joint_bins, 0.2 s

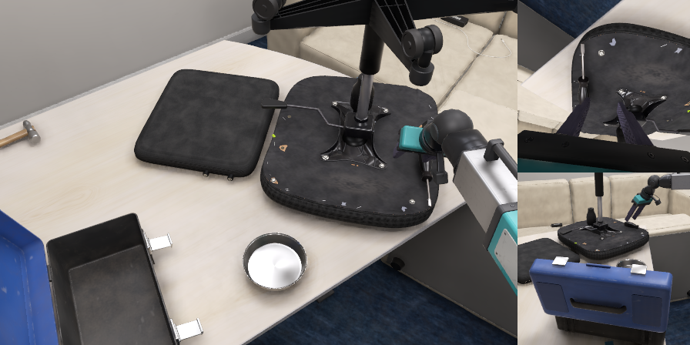R joints 23 84 115 -5 -53 21, 751 -321 152, 45 -27 -85, 65 76 10, 60. Torso joints 685. Camera 239 413 1070, 56 -33 -76, -54 -84 -3

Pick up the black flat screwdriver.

135 128 141 124 129 112 119 128
